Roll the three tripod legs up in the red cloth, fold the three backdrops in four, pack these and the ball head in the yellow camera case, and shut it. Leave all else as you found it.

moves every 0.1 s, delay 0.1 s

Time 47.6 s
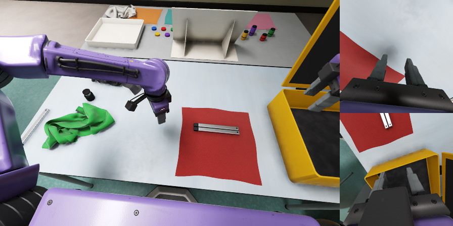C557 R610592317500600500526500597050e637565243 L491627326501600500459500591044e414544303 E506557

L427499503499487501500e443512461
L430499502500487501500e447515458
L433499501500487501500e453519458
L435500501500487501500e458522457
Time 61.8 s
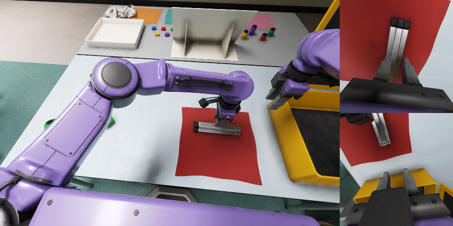C557 R593613331500600499517501599035e633566258 L553639328500600500510500599030e474563308 E506557

R470548530501496500500e483516533 L453500552
R478550522501497500500e486520526 L461503544
R486553515501498501500e489522517 L472509532
R492552509e493521510 L483518519500500500500
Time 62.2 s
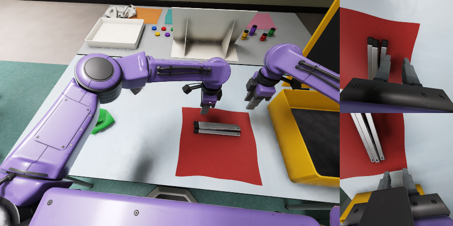C557 R585626340500600499512501599032e627570269 L541638341500600500510500599030e464564312 E506557

R496549505e495520506 L490525511
R498539503 L495525506
R499528501 L497520503
R500515500501500500500 L499512501
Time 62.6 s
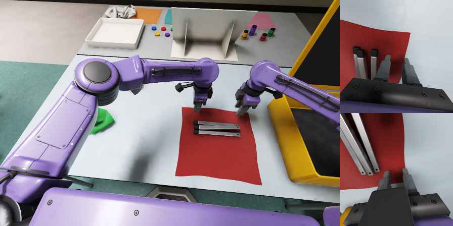C557 R581644343500600499511501599032e625577273 L534645349500600500510500599030e461568313 E506557

R500507499
hold
hold
hold
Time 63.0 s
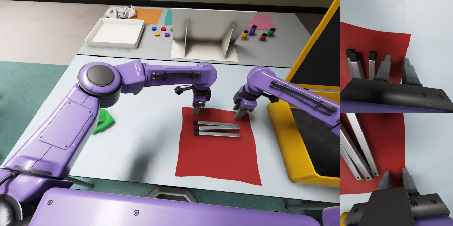C557 R581649343500600500511500599032e625579273 L534649349500600500510500599030e462570313 E506557

hold
hold
hold
hold
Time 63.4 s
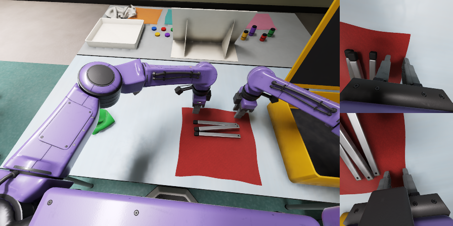C557 R581649343500600500511500599032e625579273 L534649349500600500510500599030e462570313 E506557

hold
hold
hold
hold
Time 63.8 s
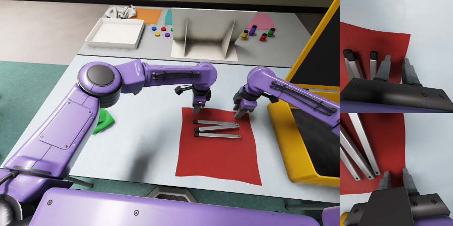C557 R581649343500600500511500599032e625579273 L534649349500600500510500599030e462570313 E506557

hold
hold
hold
hold
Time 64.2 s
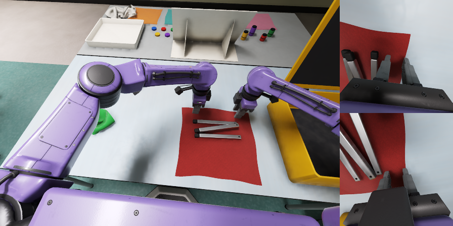C557 R581649343500600500511500599032e625579273 L534649349500600500510500599030e462570313 E506557

hold
hold
hold
hold
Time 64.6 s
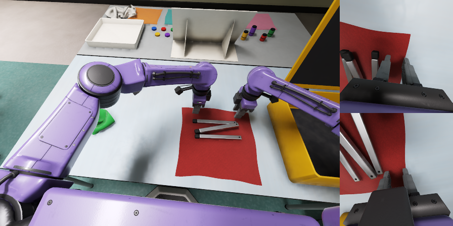C557 R581649343500600500511500599032e625579273 L534649349500600500510500599030e462570313 E506557

hold
hold
hold
hold
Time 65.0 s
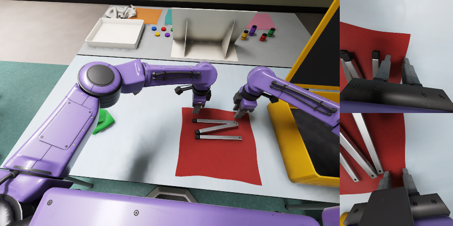C557 R581649343500600500511500599032e625579273 L534649349500600500510500599030e462570313 E506557

hold
hold
hold
hold
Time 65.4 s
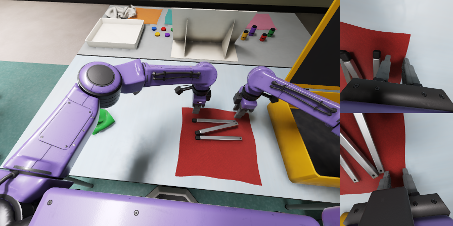C557 R581649343500600500511500599032e625579273 L534649349500600500510500599030e462570313 E506557

hold
hold
hold
hold
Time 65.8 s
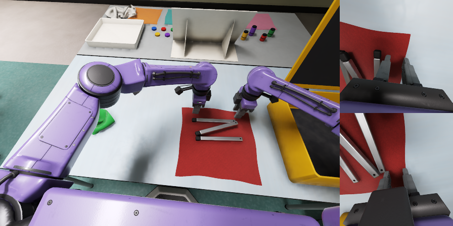C557 R581649343500600500511500599032e625579273 L534649349500600500510500599030e462570313 E506557

hold
hold
hold
hold
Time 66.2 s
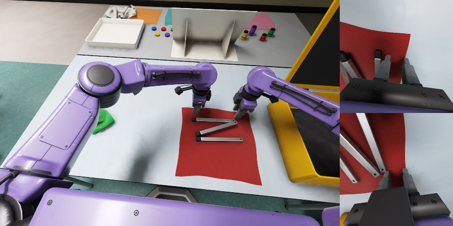C557 R581649343500600500511500599032e625579273 L534649349500600500510500599030e462570313 E506557

hold
hold
hold
hold
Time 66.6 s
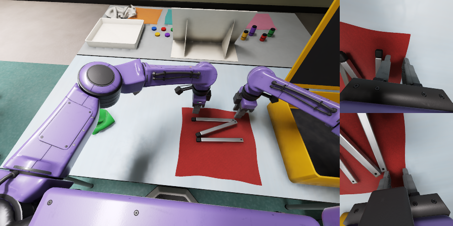C557 R581649343500600500511500599032e625579273 L534649349500600500510500599030e462570313 E506557

hold
hold
hold
hold
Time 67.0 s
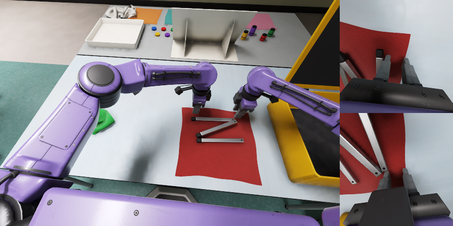C557 R581649343500600500511500599032e625579273 L534649349500600500510500599030e462570313 E506557

hold
hold
hold
hold
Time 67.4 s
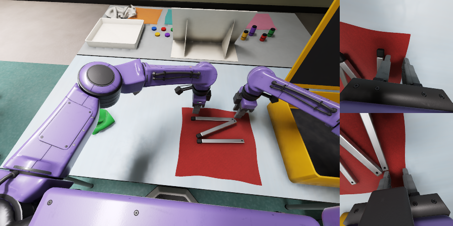C557 R581649343500600500511500599032e625579273 L534649349500600500510500599030e462570313 E506557

hold
hold
hold
hold
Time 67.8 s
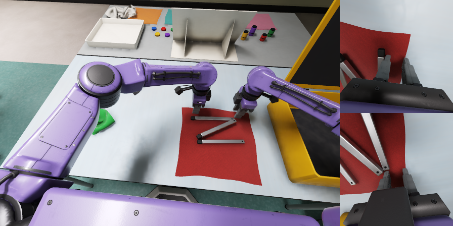C557 R581649343500600500511500599032e625579273 L534649349500600500510500599030e462570313 E506557

hold
hold
hold
hold
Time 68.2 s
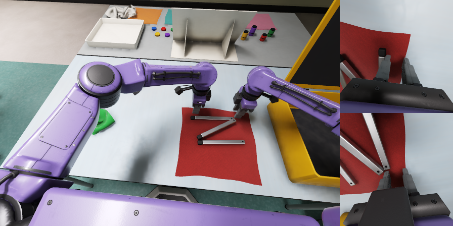C557 R581649343500600500511500599032e625579273 L534649349500600500510500599030e462570313 E506557

hold
hold
hold
hold
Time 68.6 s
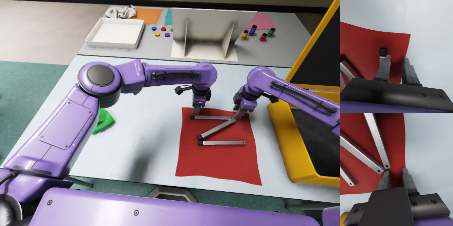C557 R581649343500600500511500599032e625579273 L534649349500600500510500599030e462570313 E506557

hold
hold
hold
hold
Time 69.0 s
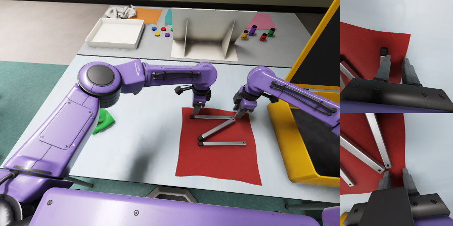C557 R581649343500600500511500599032e625579273 L534649349500600500510500599030e462570313 E506557

hold
hold
hold
hold
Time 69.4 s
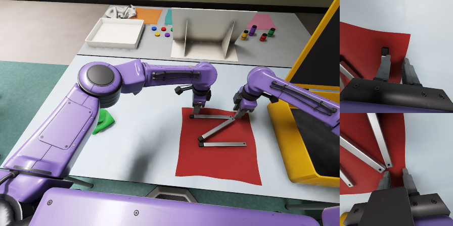C557 R581649343500600500511500599032e625579273 L534649349500600500510500599030e462570313 E506557

hold
hold
hold
hold
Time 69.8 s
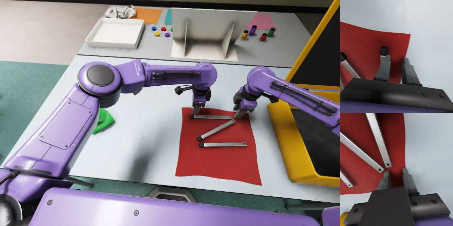C557 R581649343500600500511500599032e625579273 L534649349500600500510500599030e462570313 E506557

hold
R499498500500499500503
R499497500500499500519
R496494499500497499500
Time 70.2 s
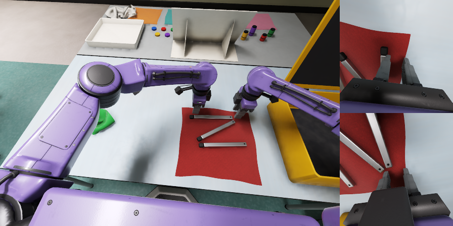C557 R581648343500600500510500599049e625579273 L534649349500600500510500599030e462570313 E506557

R493493496500496499519
R486494492500493499500
R478496486500490500518
R466500478500486500500
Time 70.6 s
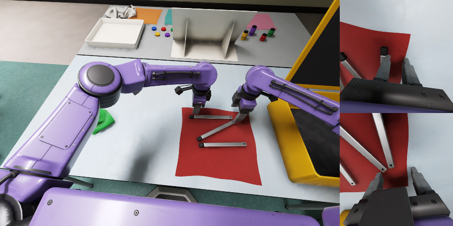C557 R579646342501600500505500600084e625578273 L534649349500600500510500599030e462570313 E506557

R459503473500484500507e496504505
R465509477500485500500
R477515485500489500500
R490518493 L500500500
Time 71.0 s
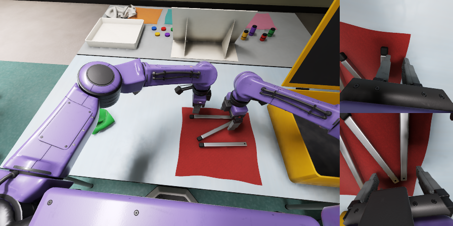C557 R567647334501600501488500599094e624578274 L534648349500600500510500599030e462569313 E506557

R497519497499497501500
R500513499
hold
hold
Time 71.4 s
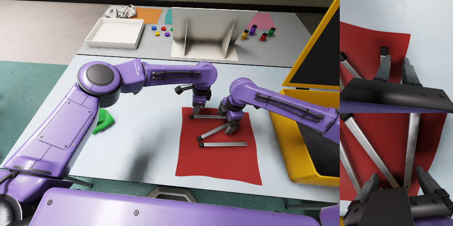C557 R566653333500600500484500599094e623580275 L534648349500600500510500599030e462569313 E506557

hold
hold
R499500499500501500497
R498500499500501500490
R497500498501503500500
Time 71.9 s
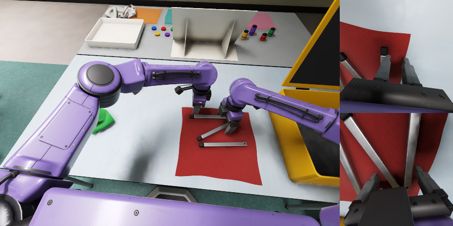C557 R566653333500600500485500599084e623580275 L534648349500600500510500599030e462569313 E506557

R496500497501503500494
R495500496500504500500
R495500495500504500493
R495500495500505500500
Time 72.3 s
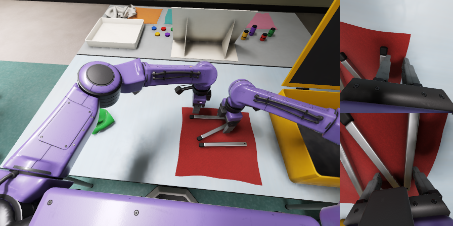C557 R564653332500600500488500599071e623580275 L534648349500600500510500599030e462569313 E506557

R496500495500505500493
R496500495500505500500
R496500495500504500494
R496500495500504500500
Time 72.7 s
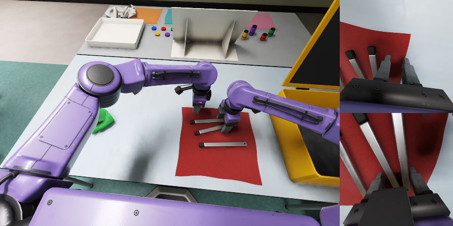C557 R563653330500600500494500600058e623580275 L534648349500600500510500599030e462569313 E506557

R496500496500505500493
R496500495500506500500
R496499495500506500494e500504499
R497499495500506500500e500503499
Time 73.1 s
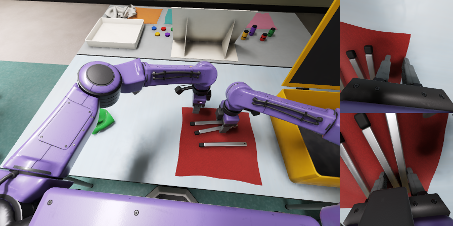C557 R562653329500600500500500600045e623580275 L534648349500600500510500599030e462569313 E506557

R497500495500506500493
R497500495500506500500
R497500495500505500497
R498499496500505500500
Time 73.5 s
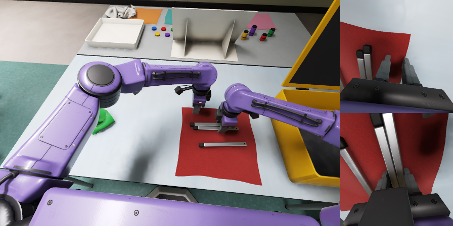C557 R561654327500600500506500600036e623581274 L534649349500600500510500599030e462570313 E506557

R498500497500504500500
R499500498
hold
hold
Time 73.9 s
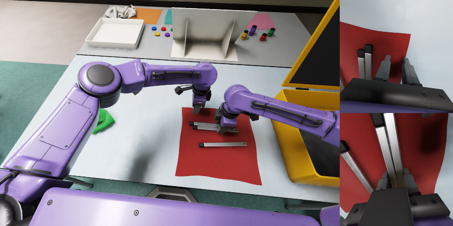C557 R560654326500600500510500599036e623580274 L534649349500600500510500599030e462570313 E506557

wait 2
R501499499
R502499499
R504499499
R505499499
R506499499
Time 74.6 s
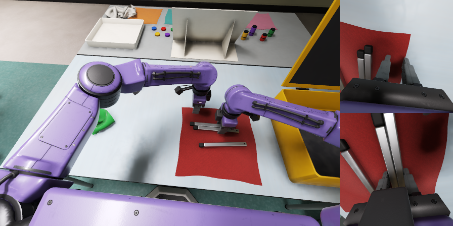C557 R561653326500600500510500599036e624580274 L534649349500600500510500599030e462570313 E506557

hold
R503499500
hold
hold
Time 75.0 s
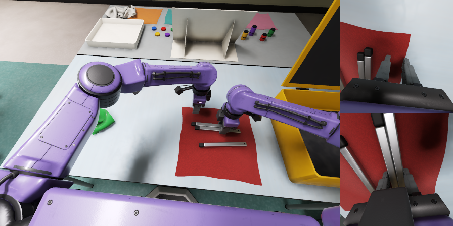C557 R562653326500600500510500599036e624580273 L534649349500600500510500599030e462570313 E506557

hold
R500500500500500500510
hold
hold
hold
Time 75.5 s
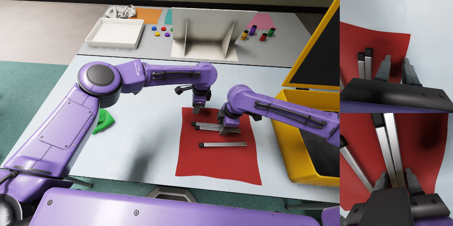C557 R562653326500600500510500599046e625580273 L534649349500600500510500599030e462570313 E506557

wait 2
R499495499
R499490499
R500482499
R500478497
R499481491500498500500
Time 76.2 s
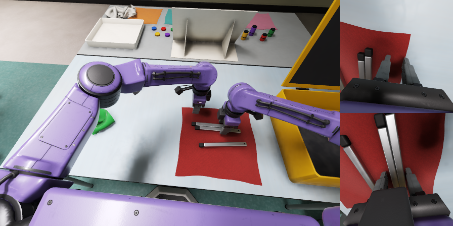C557 R562650326500600500510500599046e625579273 L534649349500600500510500599030e462570313 E506557

R497488482500496500496e506498491
R495495469500494500500
R494499459500494500500
R494500457500494500500
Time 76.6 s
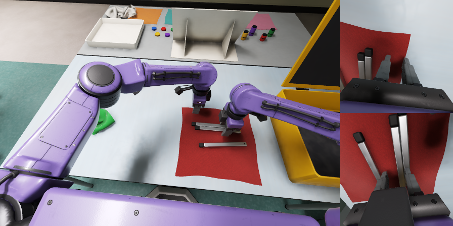C557 R561646319500600501506499600042e627577270 L534649349500600500510500599030e462570313 E506557

R494502462499494500500
R496509473499495500500
R497518482499496500500
R498521491
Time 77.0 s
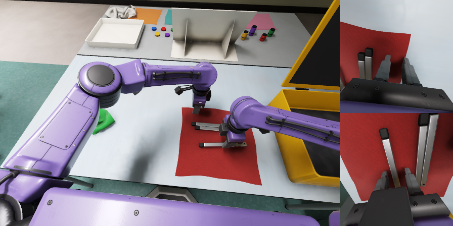C557 R560648308500600500500500600042e630577265 L534649349500600500510500599030e462570313 E506557

R499518495500498500500e499509500
R499511498e499508500
hold
hold
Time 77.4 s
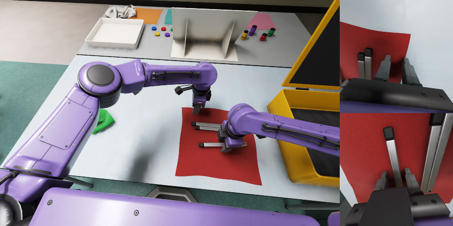C557 R559653306500600500498500600042e630579264 L534649349500600500510500599030e462570313 E506557

hold
hold
R500500500500500500460
R500500500500500500460
R500500500500500500460
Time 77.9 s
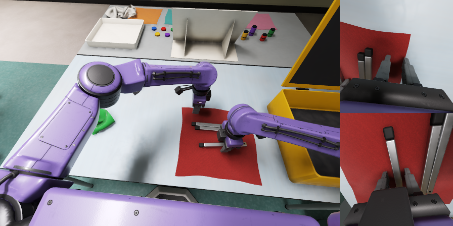C557 R559653306500600500498500600024e630580264 L534649349500600500510500599030e462570313 E506557

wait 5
R500497500
R500493501
R499487503
R499483506
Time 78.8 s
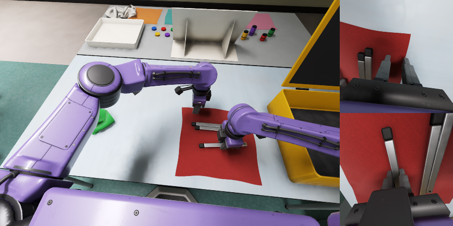C557 R559653306500600500498500600017e630580264 L534649349500600500510500599030e462570313 E506557

R497485512500502500500
R496490517500505500500
R493495524500508500500
R492498527500509500500
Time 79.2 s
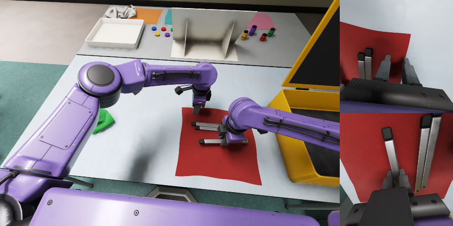C557 R559648309500600500499500600017e629578266 L534649349500600500510500599030e462570313 E506557

R492501526500508500500
R493503521500506500500e491504514
R496505513
R497506507
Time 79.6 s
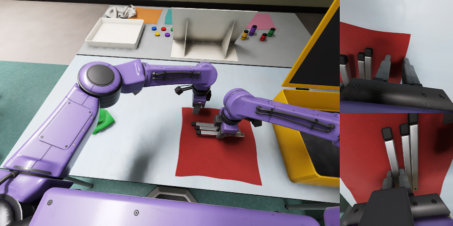C557 R556648317500600500509500600017e625577272 L534649349500600500510500599030e462570313 E506557

R499505503
hold
hold
hold
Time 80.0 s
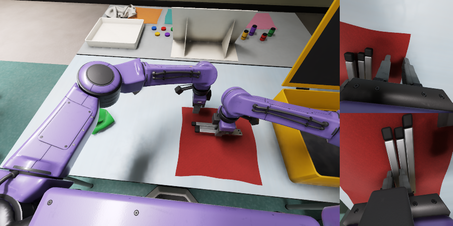C557 R556649319500600500510500600017e624578274 L534648349500600500510500599030e462569313 E506557

hold
R500500500500501500511
hold
hold
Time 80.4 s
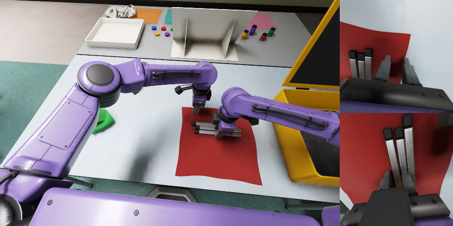C557 R556649319500600500510500599028e624578274 L534648349500600500510500599030e462569313 E506557

R500499500500500500500
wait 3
R500496500
R500491500
R502484502
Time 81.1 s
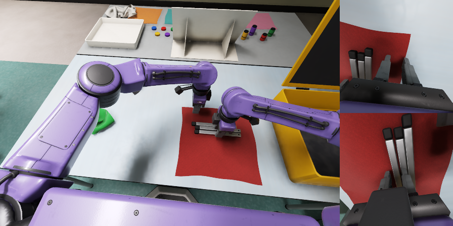C557 R556648319500600500510500599028e624578274 L534648349500600500510500599030e462569313 E506557

R505481505
R512485511
R519492518
R529498527
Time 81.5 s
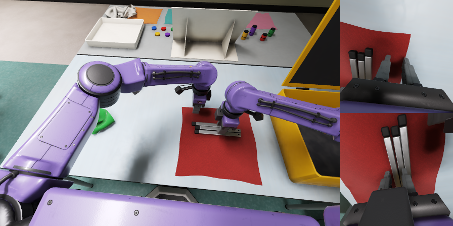C557 R558643321500600500510500599028e625575273 L534648349500600500510500599030e462569313 E506557

R536501534e503505495
R540502538
R541503538500500500503
R537503535
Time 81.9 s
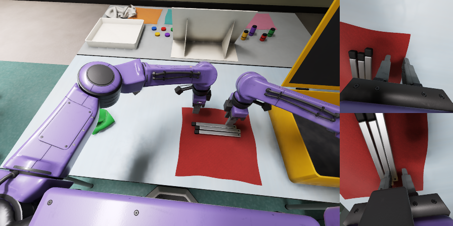C557 R569644332500600500510500599029e626577272 L534649349500600500510500599030e462570313 E506557

R532505530 L500501500
R523512522 L499504500
R516520515 L499508500
R510522509 L499510500
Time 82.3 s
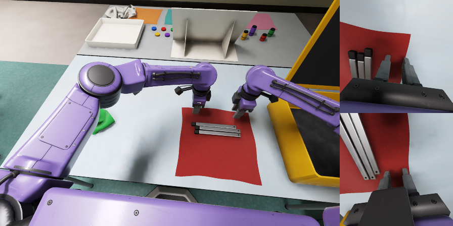C557 R579646341500600499510501599031e625577273 L534649349500600500510500599030e462570313 E506557

R506519505 L500509500
R503511503 L500506500
hold
hold
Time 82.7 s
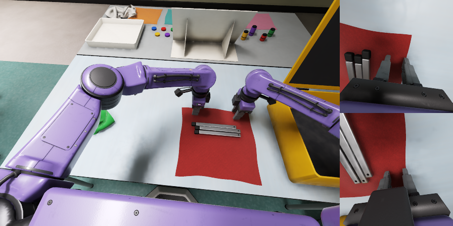C557 R581652343500600500510500599031e624579273 L534652349500600500510500599030e462571313 E506557

hold
R499504500 L500503500
R499506500e500506499 L500506500e500508501
R500506500 L499507500e501509501
Le500506501
